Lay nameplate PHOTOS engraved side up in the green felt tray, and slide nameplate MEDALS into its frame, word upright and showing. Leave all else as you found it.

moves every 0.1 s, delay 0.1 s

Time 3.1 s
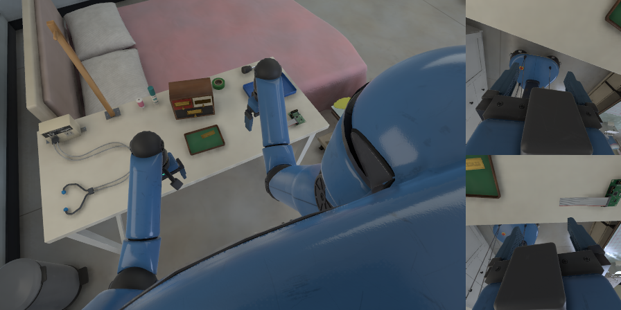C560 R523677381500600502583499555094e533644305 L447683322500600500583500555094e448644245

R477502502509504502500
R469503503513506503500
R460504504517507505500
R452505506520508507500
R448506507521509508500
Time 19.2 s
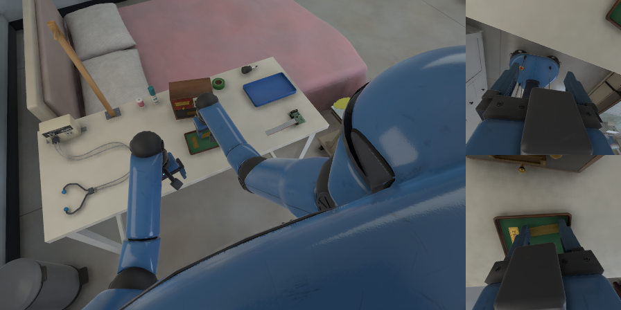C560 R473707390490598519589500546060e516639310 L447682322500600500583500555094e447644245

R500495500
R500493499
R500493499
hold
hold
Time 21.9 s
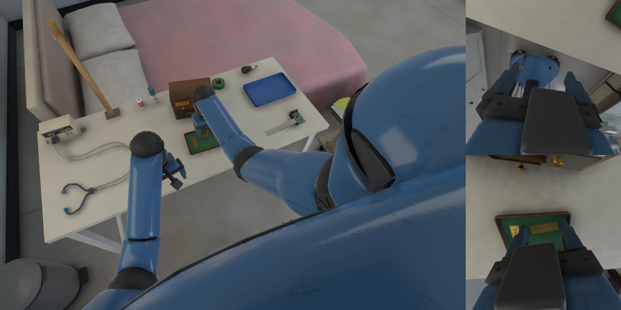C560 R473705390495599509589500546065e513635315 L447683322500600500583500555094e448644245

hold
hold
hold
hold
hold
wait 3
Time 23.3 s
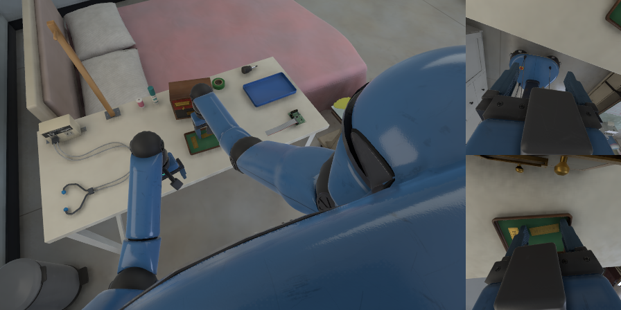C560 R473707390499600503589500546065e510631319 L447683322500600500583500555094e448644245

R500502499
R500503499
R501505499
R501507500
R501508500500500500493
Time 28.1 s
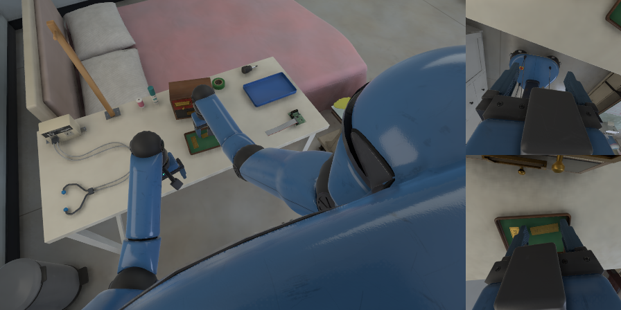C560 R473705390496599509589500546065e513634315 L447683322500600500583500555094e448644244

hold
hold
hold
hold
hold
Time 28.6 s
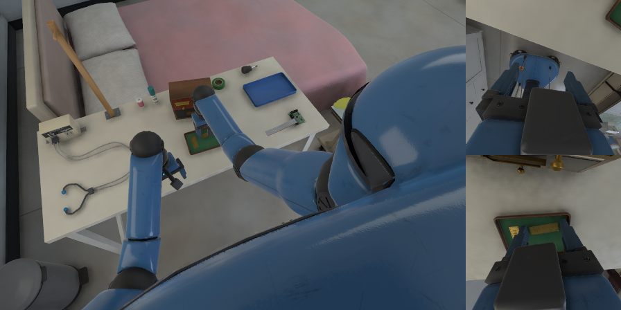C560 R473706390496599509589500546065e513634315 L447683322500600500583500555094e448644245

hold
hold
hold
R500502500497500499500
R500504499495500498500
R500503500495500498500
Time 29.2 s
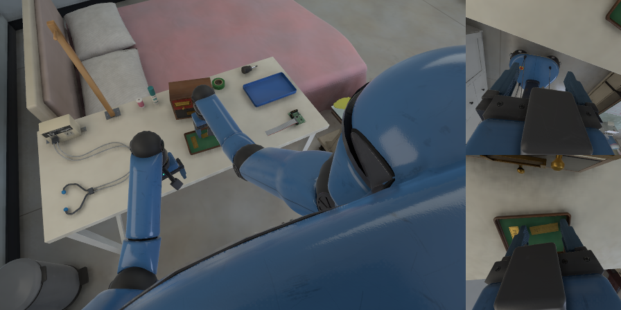C560 R473706390496600507589500546065e512633317 L447682322500600500583500555094e448644245

R500503500495500498500
R501503500
R501503499
R501504499
R501506499
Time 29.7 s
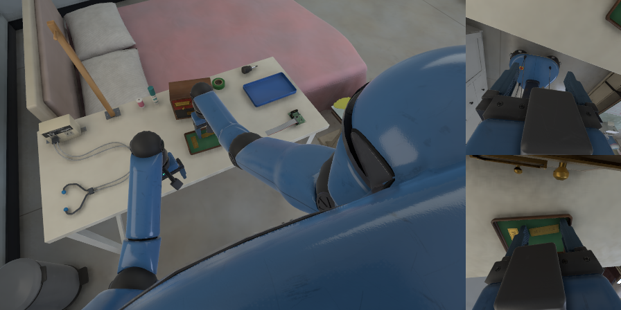C560 R473708390499600501589500546065e510629321 L447683322500600500583500555094e448644245

R500507499
R500507499499500500485 L500500501
hold
R501508499
hold
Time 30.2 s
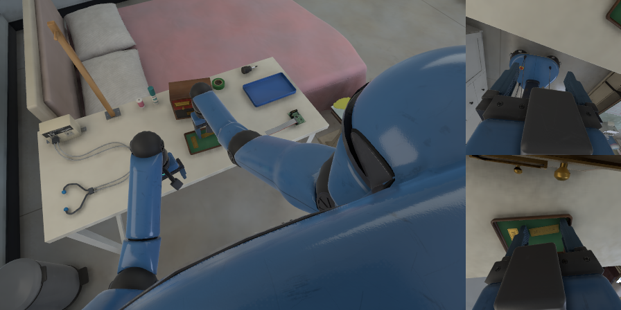C560 R472708391500600501589500546065e509628323 L447682322500600500583500555094e447644245

hold
hold
hold
hold
R501507500502500502500
R501507500504500503500
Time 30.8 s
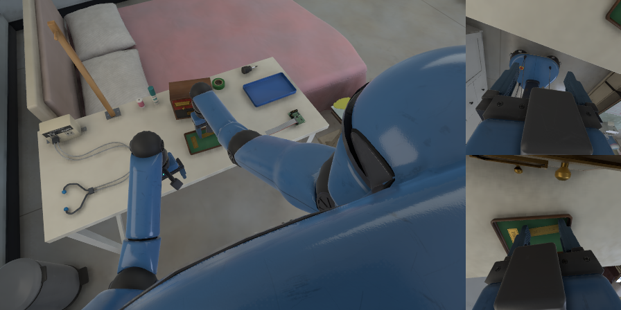C560 R473708391500600501589500546059e509629322 L447682322500600500583500555094e448644245

R501507500506500504500
R501507500508500505500
R501506499510500506500
R501506499510500506500
R501503499506500504500
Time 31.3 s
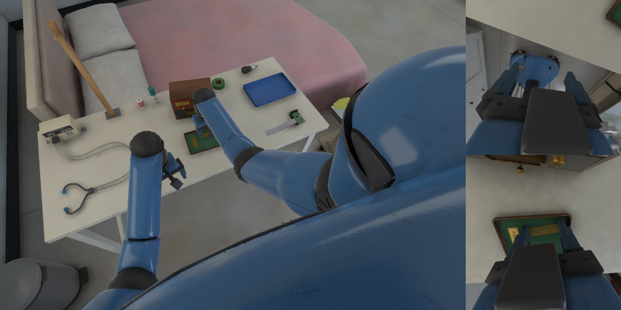C560 R473707391492598516589500545059e515638311 L447682322500600500583500555094e448644245

R501500499
R500497500
R500495500
R500494499
R500494499
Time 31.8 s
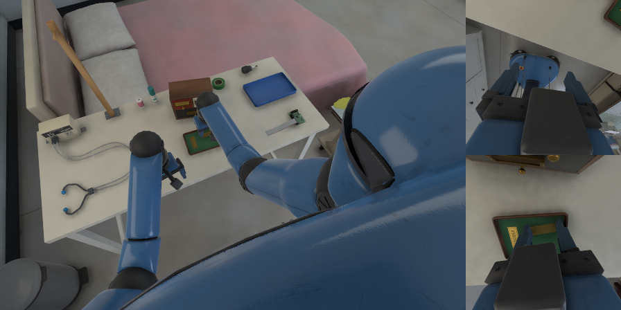C560 R473706390490598519589501545050e516639308 L447682322500600500583500555094e448644244

hold
hold
hold
hold
hold
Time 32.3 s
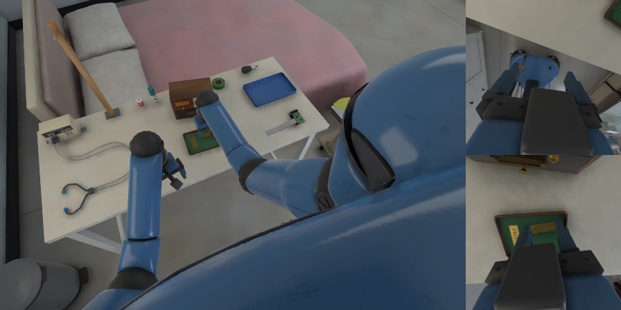C560 R473705390490598519589501545050e516639309 L447682322500600500583500555094e448644245

hold
hold
hold
hold
R500500500500500500515
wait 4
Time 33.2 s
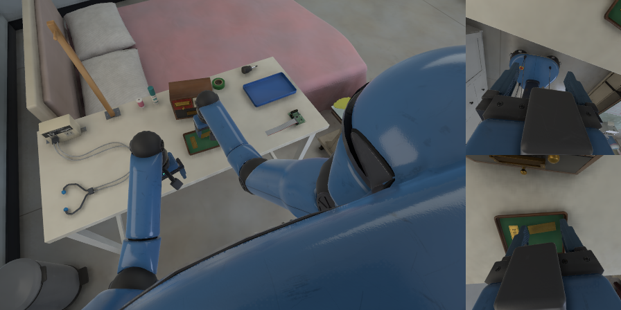C560 R473705390490598519589501545065e516639309 L447682322500600500583500555094e448644245

hold
R500501500497500498500
R500503501492500495500
R500503501491500495500
R500501500495500497500
R500500500
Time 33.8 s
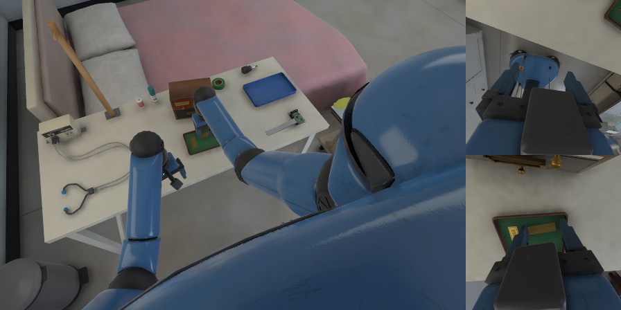C560 R473706390495599509589500545065e513634315 L447682322500600500583500555094e448644245

hold
hold
hold
hold
hold
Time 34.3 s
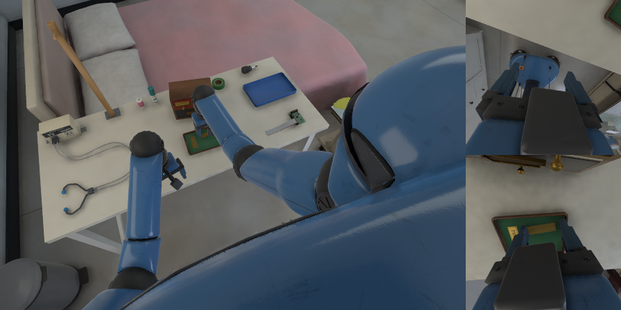C560 R473706391496599509589500545065e512634316 L447682322500600500583500555094e448644245

hold
hold
hold
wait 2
R498502499497500499500
R497504499495500498500
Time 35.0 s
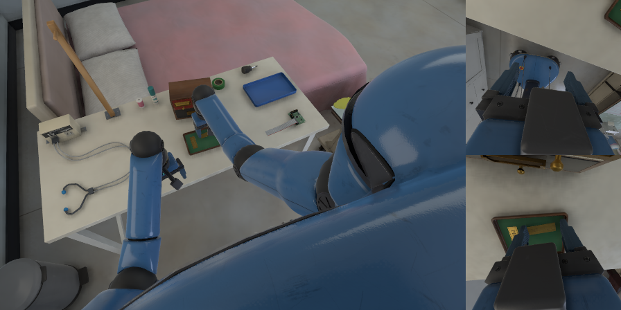C560 R472706390496600507589500545065e512633317 L447682322500600500583500555094e448644245

R497504500495499498500
R498503499495499498500
R499502499
R499502499
R500503499
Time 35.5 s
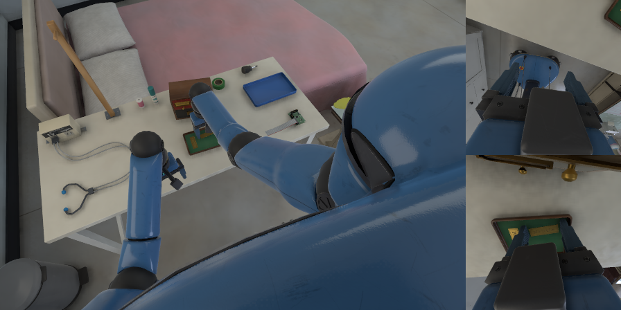C560 R472708390499600501589500546065e509629321 L447682322500600500583500555094e448644245

hold
hold
R500504499499500500494
hold
hold
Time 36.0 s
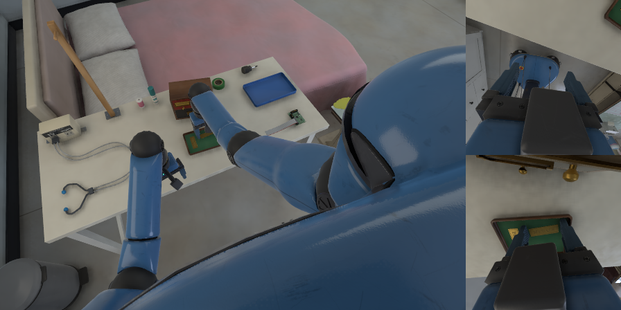C560 R471708391500600501589500546065e508628323 L447682322500600500583500555094e448644245

hold
hold
R500503499500500500497
hold
hold
R500503500500500501496
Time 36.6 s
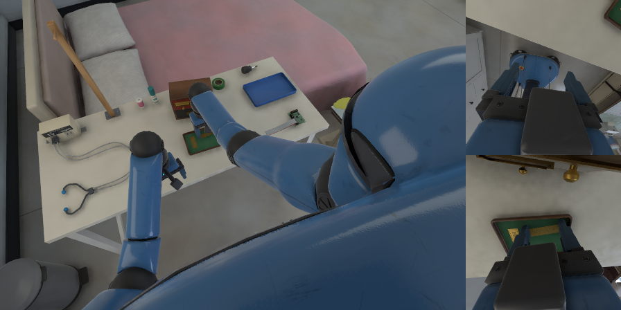C560 R471708390500600501589500546060e508628322 L447682322500600500583500555094e447644245

R500503500500500501509
R500503499500500501490
hold
hold
R500503499500500500509
R500503499500500500490
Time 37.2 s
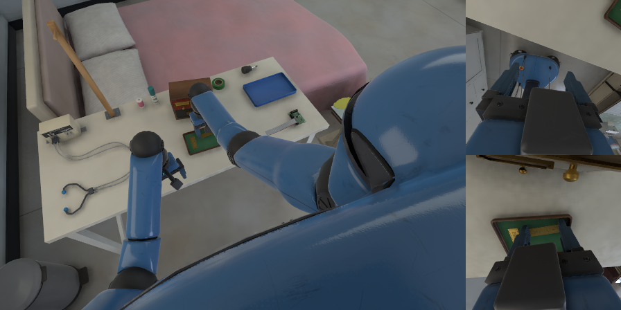C560 R471708390500600501589500546059e508628322 L447682322500600500583500555094e447644245

hold
hold
hold
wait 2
R500500500
hold
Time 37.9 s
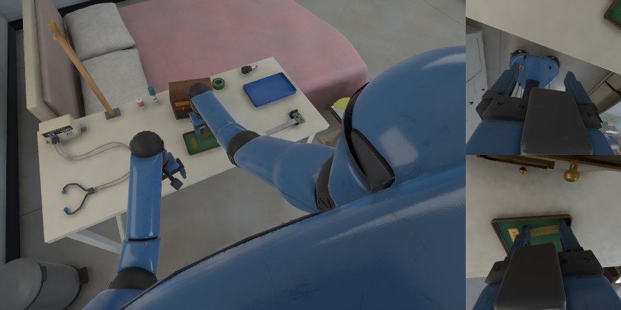C560 R471708390500600501589500546059e508628322 L447682322500600500583500555094e448644245

hold
hold
hold
R500502500502500501500
R501503500504500502500
R501503500506500503500
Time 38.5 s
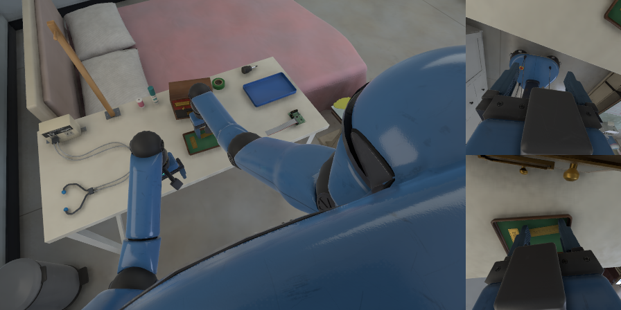C560 R471708390498600504589500546059e510630320 L447682322500600500583500555094e448644245

R501503499508500504500
R501503499510500505500
R501502499510500506500
R501501499507500504500
R500500500
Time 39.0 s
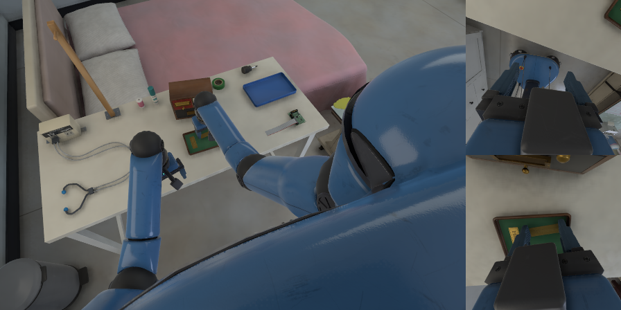C560 R471707390490598519589500546059e515639310 L447682322500600500583500555094e447644245

R500498500
R500495500
R501494499500501500510
R500493500
hold
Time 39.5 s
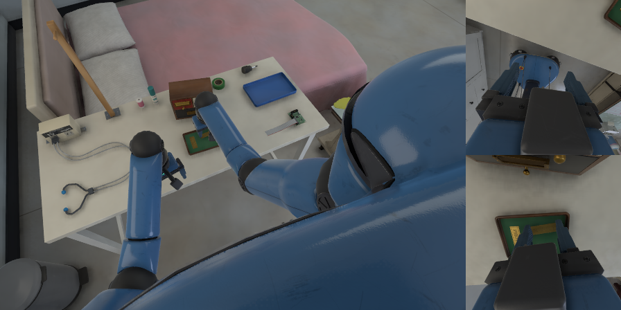C560 R472705390490597520589500546049e516639308 L447682322500600500583500555094e448644245

hold
R500499500
hold
hold
hold
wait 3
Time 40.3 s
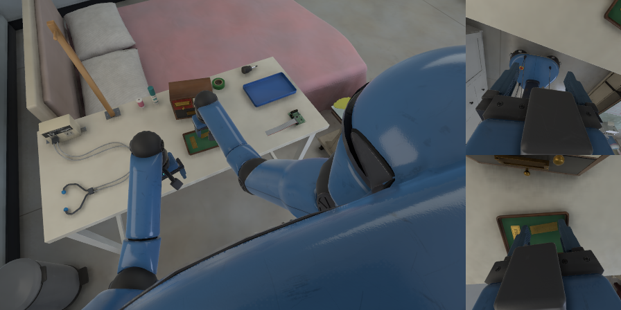C560 R472704390490597520589500546059e516639308 L447682322500600500583500555094e448644245

R500500500500500500506
hold
hold
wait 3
R500501500496499498500
R499504500491499495500
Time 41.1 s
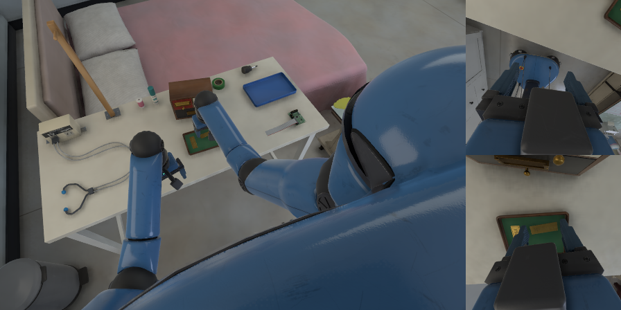C560 R472704390490598519589500546065e515638310 L447682322500600500583500555094e448644245

R499504500490500494500
hold
hold
hold
hold
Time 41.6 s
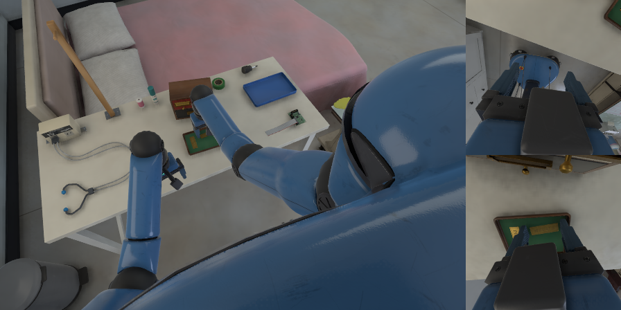C560 R471706390496600509589500546065e512634316 L447682322500600500583500555094e448644244

hold
hold
hold
hold
hold
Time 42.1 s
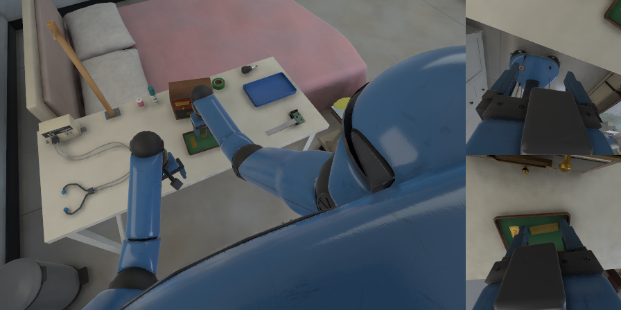C560 R471706390496600509589500546065e512634316 L447682322500600500583500555094e448644245

hold
hold
hold
R500502500498500499500
R500504500495500498500
R500504501495500498500
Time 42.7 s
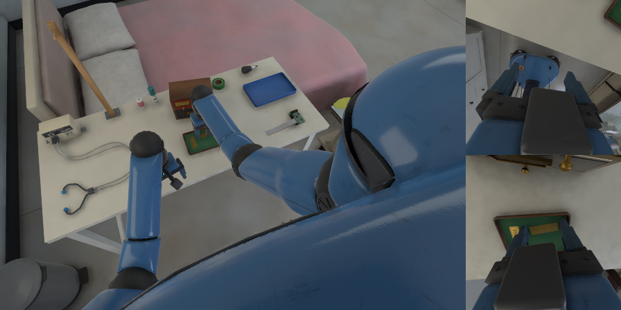C560 R471706390497600506589500546065e510632318 L447682322500600500583500555094e448644245

R500503500496500498500
R500503500497500498500
R500502500
R500504499500500500500
R500506499
